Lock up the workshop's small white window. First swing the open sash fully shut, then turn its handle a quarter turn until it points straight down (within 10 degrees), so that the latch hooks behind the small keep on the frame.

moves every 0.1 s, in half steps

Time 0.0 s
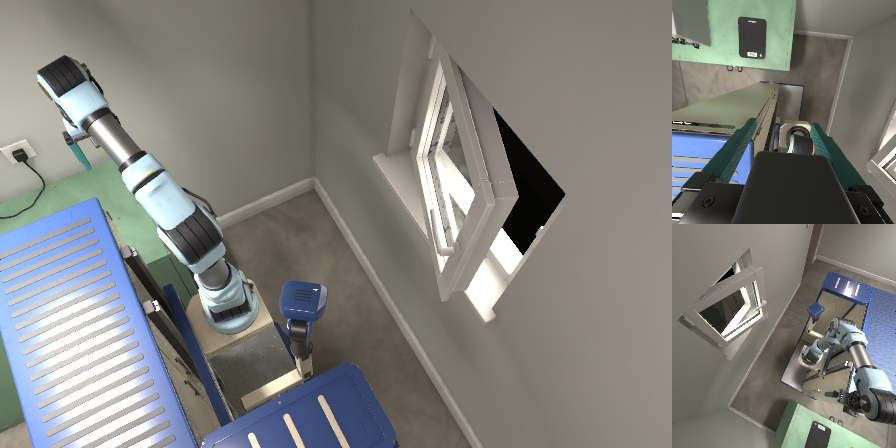C561 R382772433500600500588500548080e438754380

hold
R512500511503502498500
R528500529508502491500
R549502545515504483500
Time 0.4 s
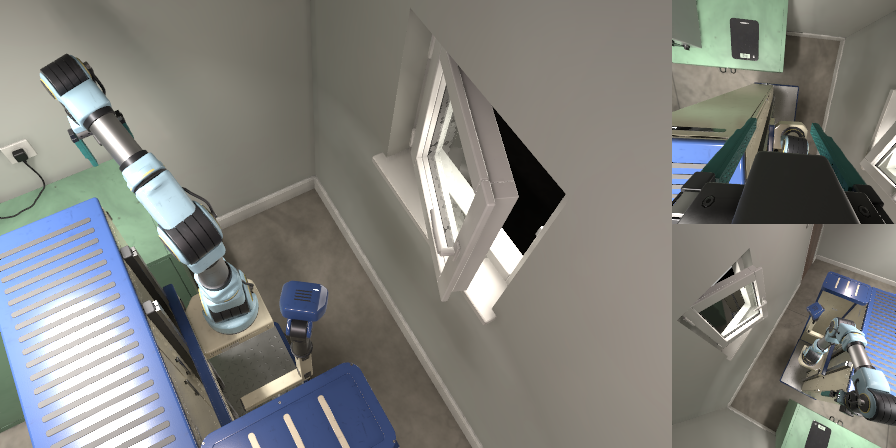C561 R386772437505600504588494546080e438754380

R566504563520508477500
R580506572521512475500
R588508575524512476500
R596508572524514476500
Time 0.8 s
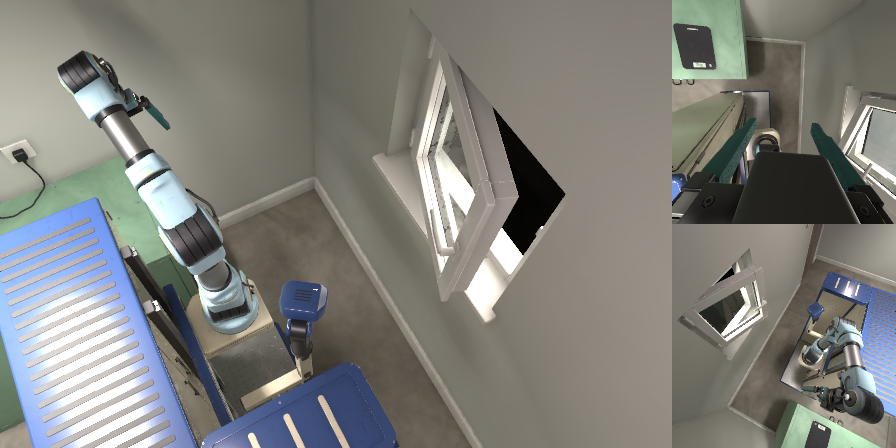C561 R401774451521596517589474537080e438754379

R598510568524516476500
R600514564521518478500
R603514556519520479500
R606518549518522481500
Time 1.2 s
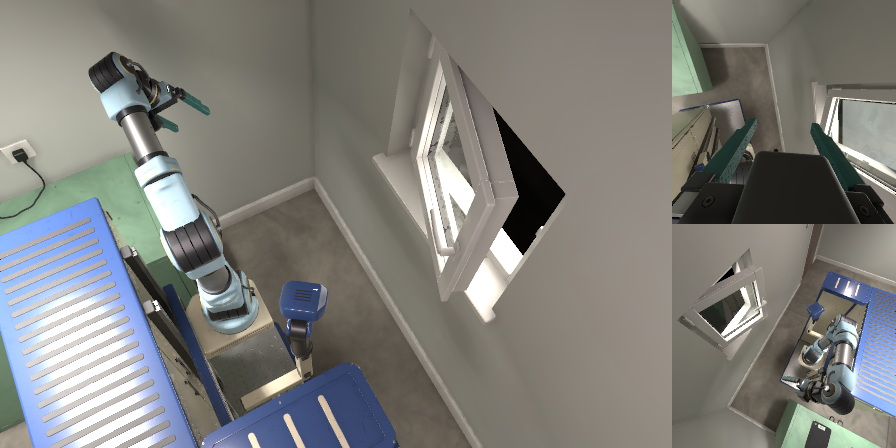C561 R426777466541587528587453517080e439754376

R607520540515524483500
R609522531510526484500
R612526521506526485500
R611528511504528486500
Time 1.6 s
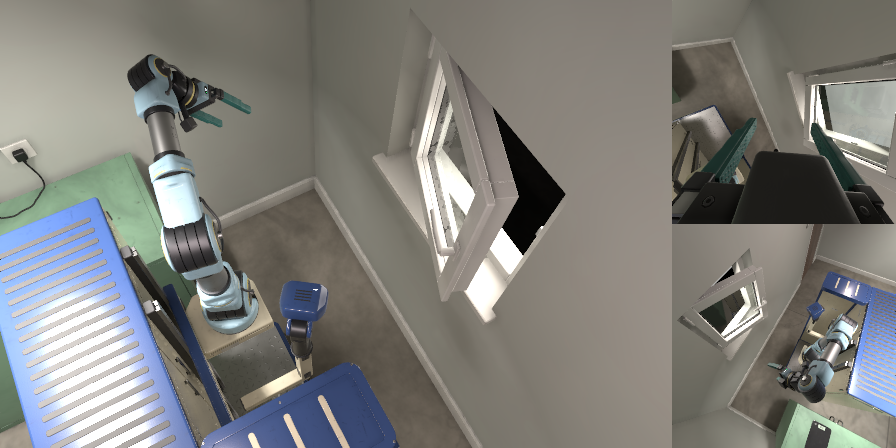C561 R449783472556580523582443498080e439754375

R612528502501528489500
R610528494497528490500
R608530485491530489500
R607532476487528490500
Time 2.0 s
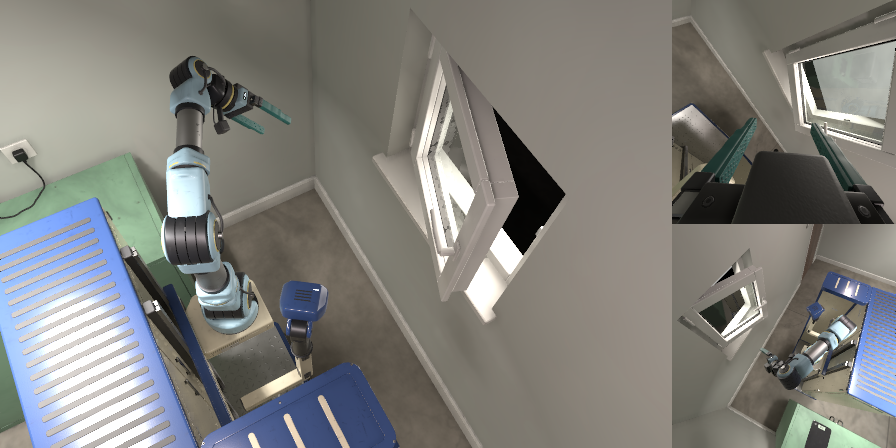C561 R473789470565575506575436483080e438754377

R607532471485526491500
R604530463481524492500
R600528458479522493500
R599528454478520495500
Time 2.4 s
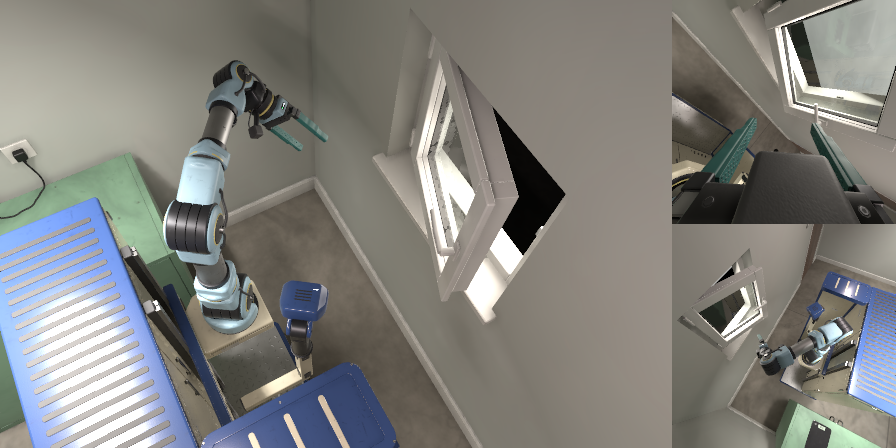C561 R493795463568572487569431480080e439753383

R599528451477518493500
R598528450475514494500
R595528449476510496472
R595526449479506496500
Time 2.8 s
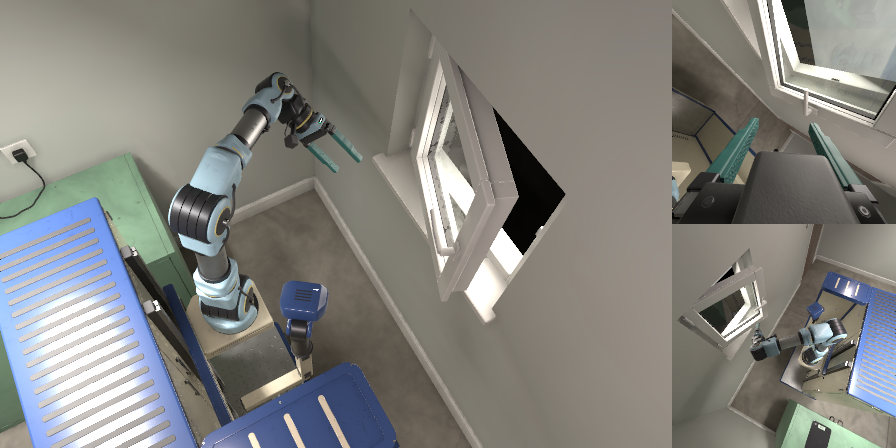C561 R515802453568565466565425485074e441753390

R595526449481502495500
R596528451482498494500
R596528454485496494500
R597530455488496494500
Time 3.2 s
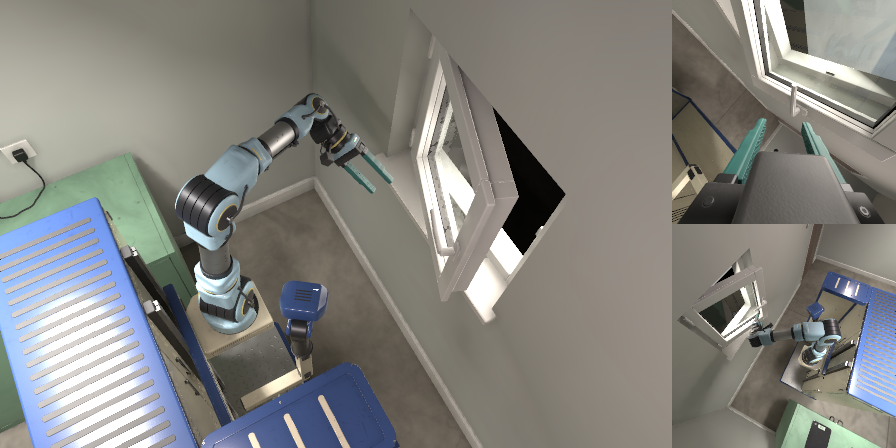C561 R539809441570557457562421497052e444754395

R597532458488494494500
R589530464491492492500
R576524470495492494500
R558520479496492495500
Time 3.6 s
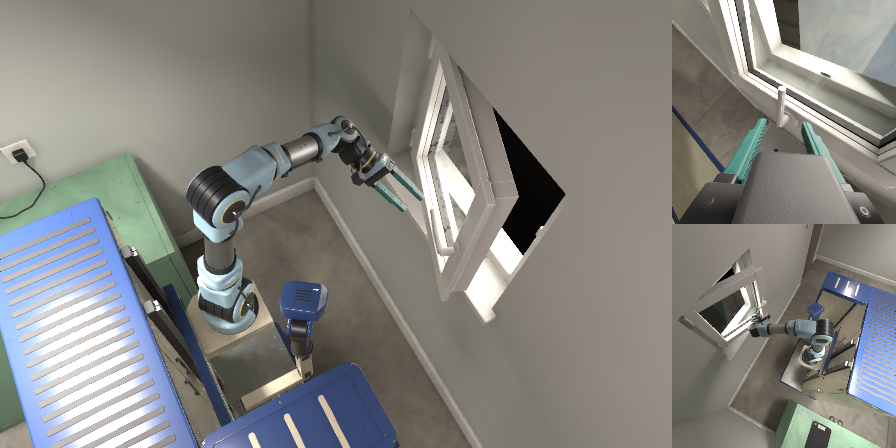C561 R557815433574551457558419505052e449755401

R540514486
R522506492500496497500
hold
hold
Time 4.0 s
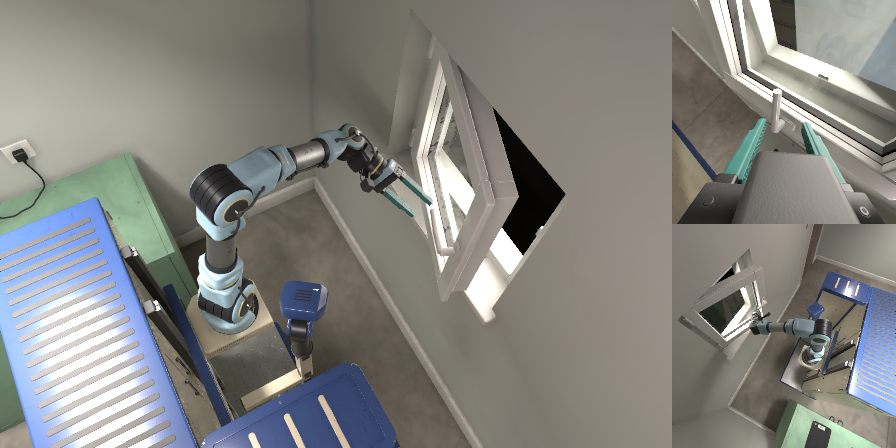C561 R562817431576550458557418506052e450755402

R498500501500500500500
R500500500500500500488
R506508498
R515520496
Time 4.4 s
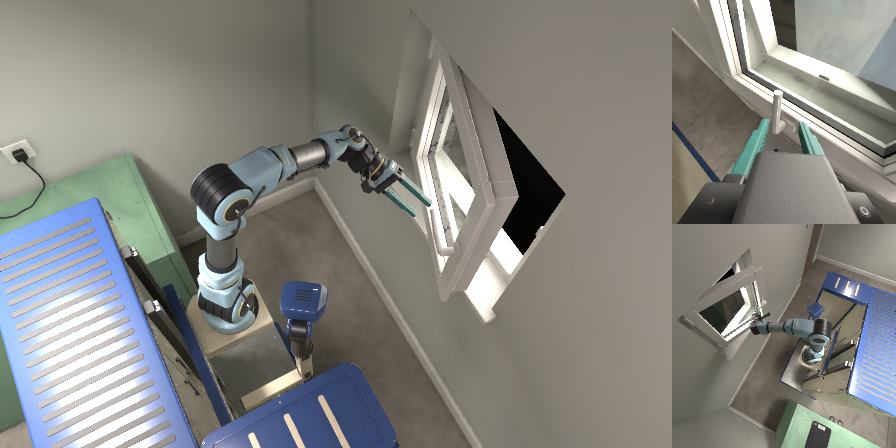C561 R562818431576550458557418506040e450755402

R527534492
R537544486
R543542481
R542536479
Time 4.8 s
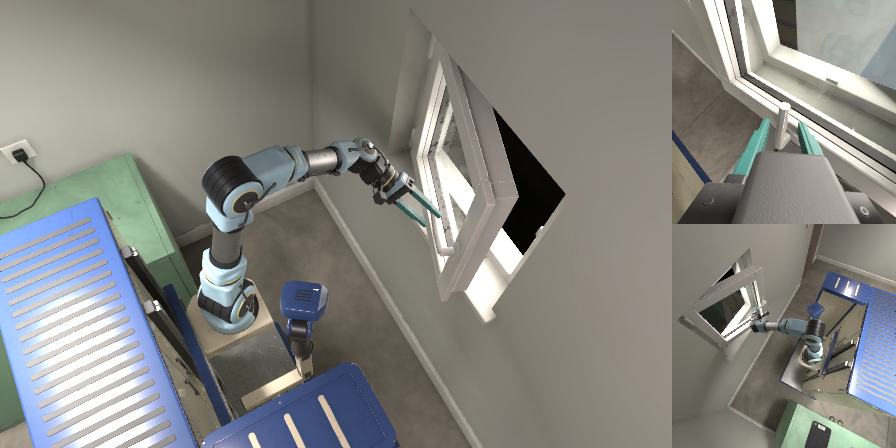C561 R571827428576550458557418506040e455757408

R532526482
R523516487
R512508493
hold
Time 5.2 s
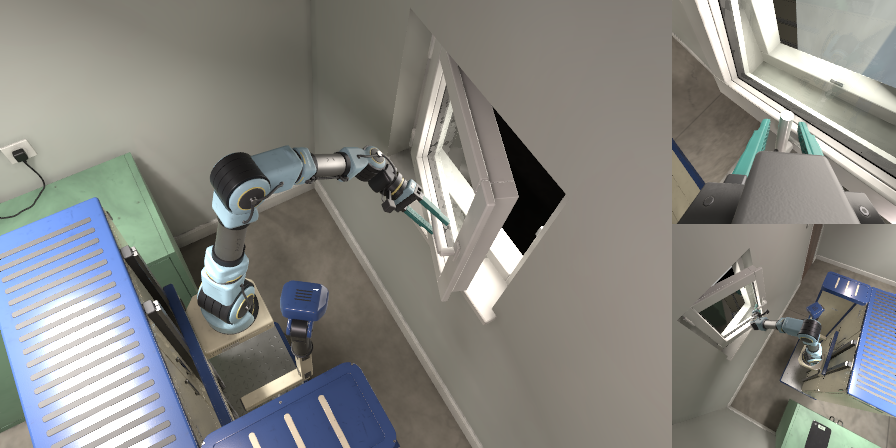C561 R575830426576550458557418506040e458758411

hold
R500498500500500500460
hold
hold
hold
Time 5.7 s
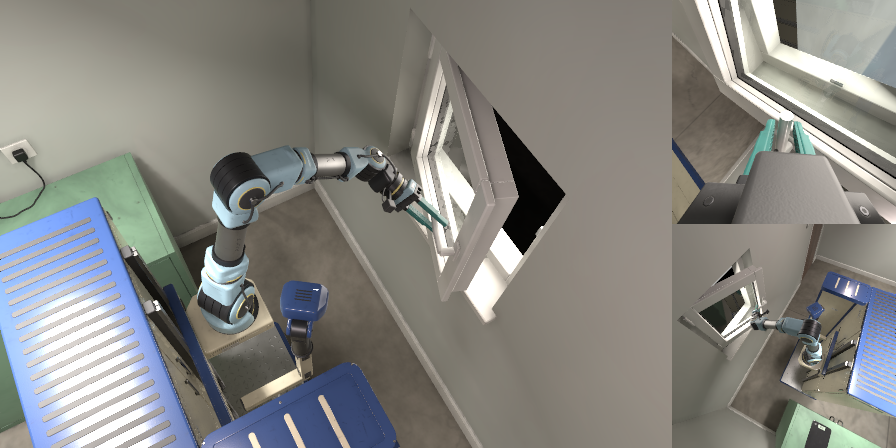C561 R575830426576550458557418506021e458758411

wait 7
R500496500
hold
hold
R513496500500496500500
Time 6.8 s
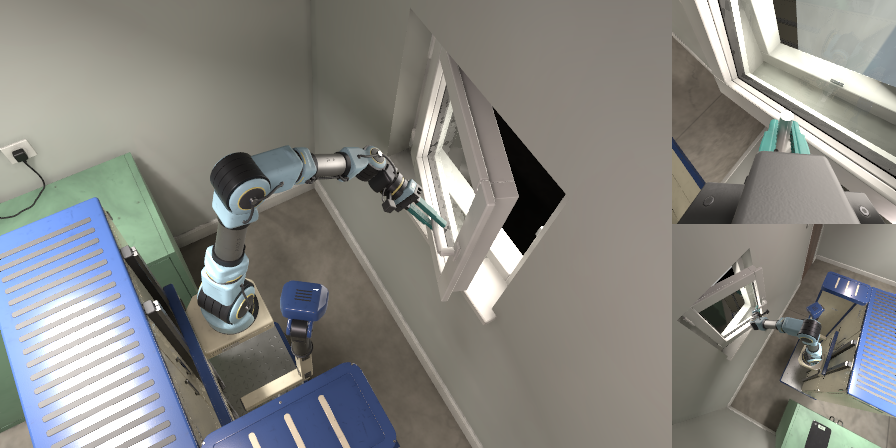C561 R575830426576550458557418506016e458758411

R530496502500490500500
R544496503499486498500
R553496506499484498500
R566496509499480498500
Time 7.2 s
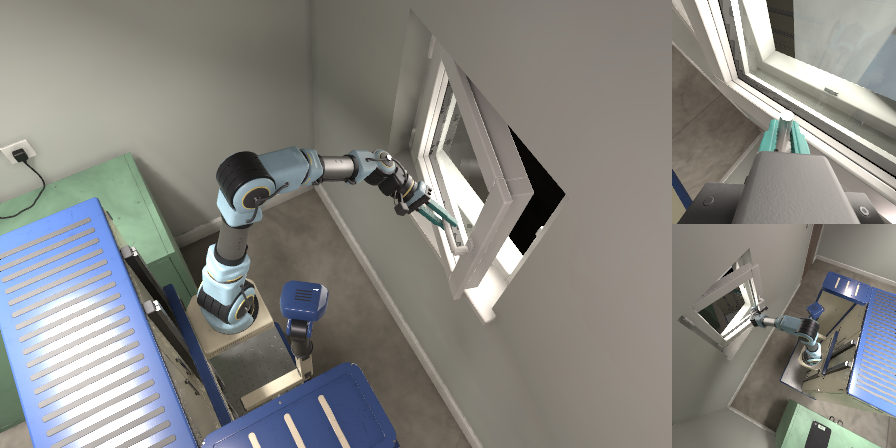C561 R584830427579550465556418511016e462759413

R577496513499478498500
R577498516499478498500
R573498518497478500500
R562498517498482501500
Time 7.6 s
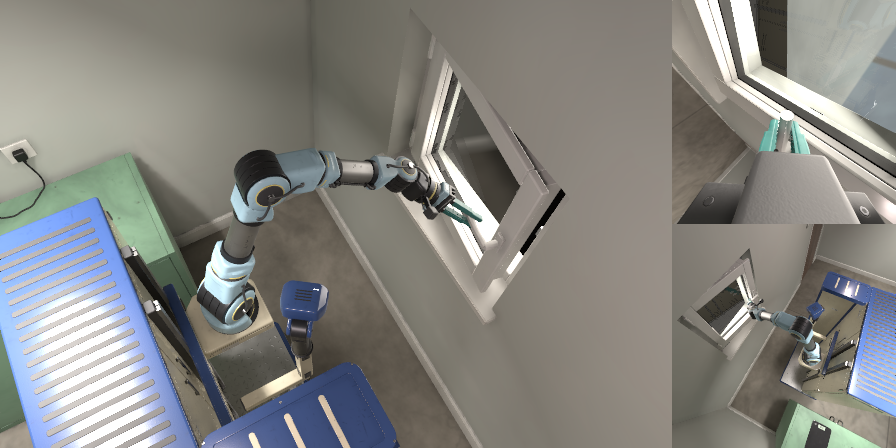C561 R599830430584550477554418518016e470763416

R552498514499484498500
R540498512499488498500
R530498509499490498500
R522498505499492498500
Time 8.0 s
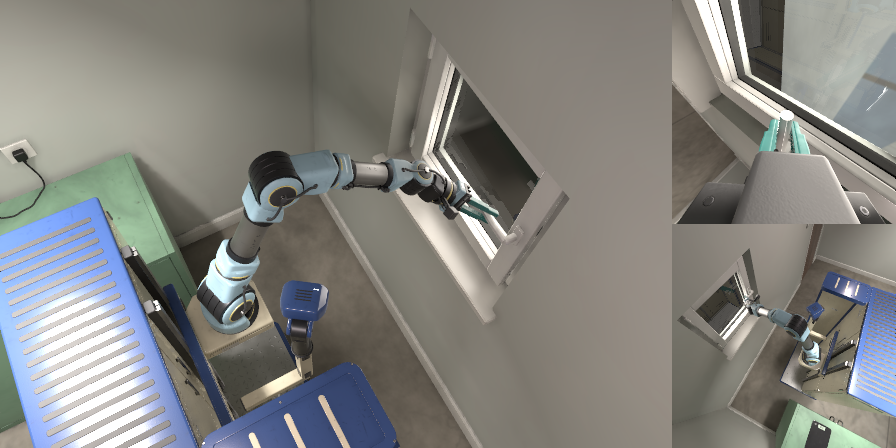C561 R610830434586550487552418525016e476766418

R518498503
R517498502499494498500
R515498503
R514498502497496500500
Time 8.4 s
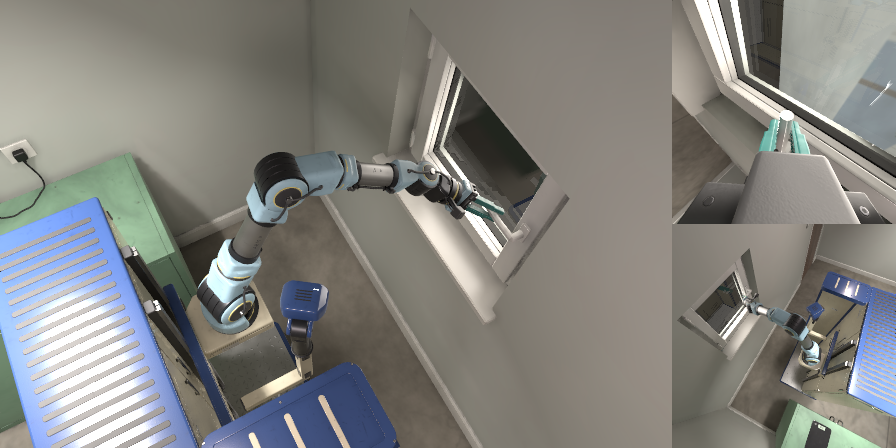C561 R614830436586550490551418526016e479767418

R511498501497496500500
R509498498
R509498498499498498500
hold
hold
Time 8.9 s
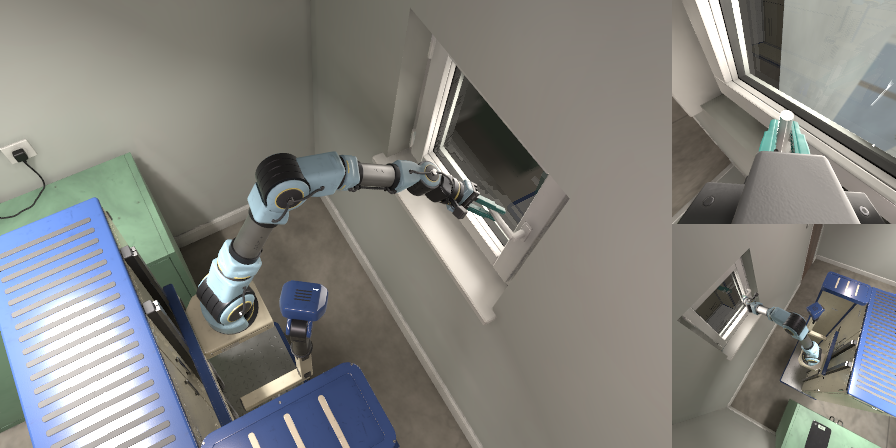C561 R614830436586550490551418527016e479767417

R507506497489498493500
R509514495477498488500
R509524493468498485500
R508530488463498483500
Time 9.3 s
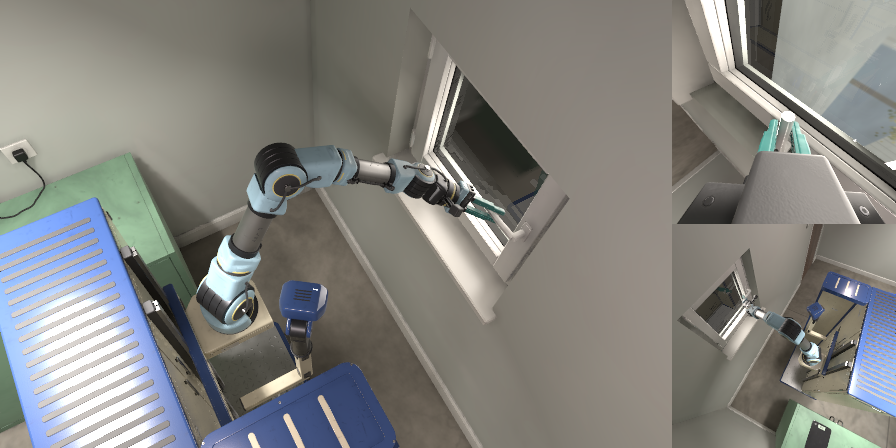C561 R615832435590540484543419540018e478770426

R509532485462500482500
R509530483463500483500
R511528481463500483500
R512528480462500482500
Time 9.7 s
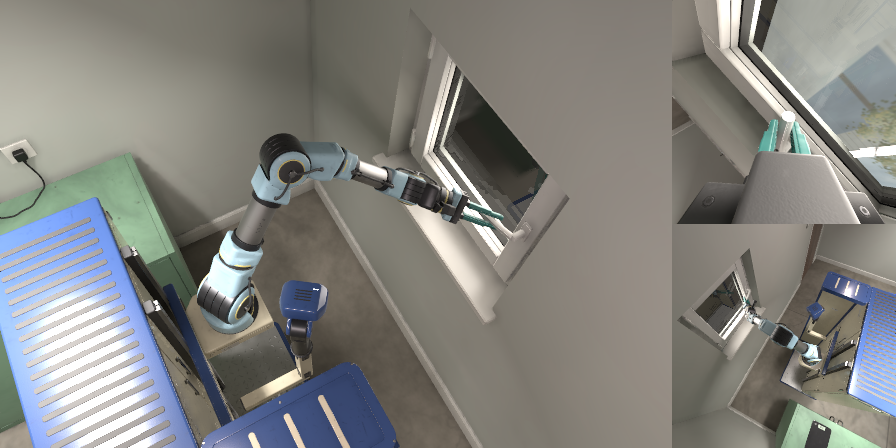C561 R615837434594524476533426558017e479777438

R512526477464500480500
R514524476465500482500
R516522475463500483500
R514520473463500483500
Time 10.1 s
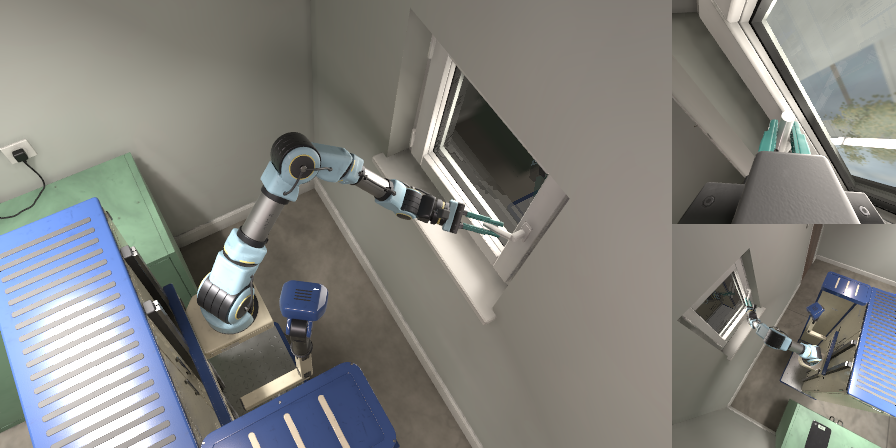C561 R617841431596504473524439575017e484786446

R516518472463500483500
R517516471463500483500
R518514468462500482500
R518512468462500482500
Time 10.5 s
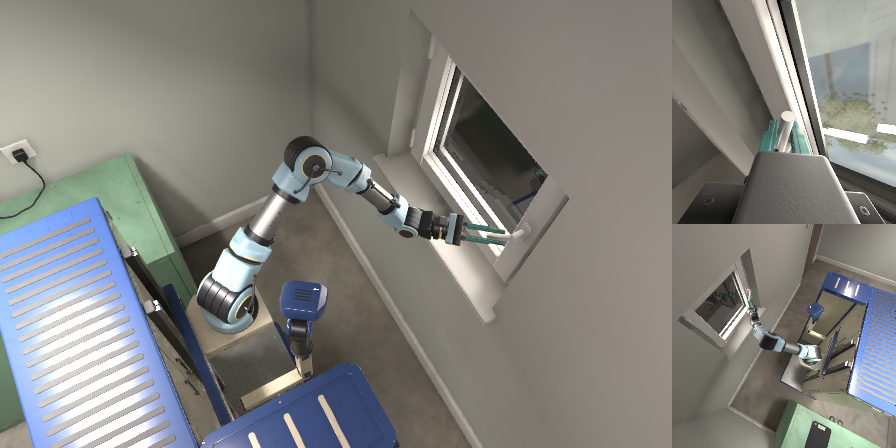C561 R620845426595480475516460591017e491798453

R518508468463500483500
R518506468465500482500
R518504468465500482500
R518502468463500483500
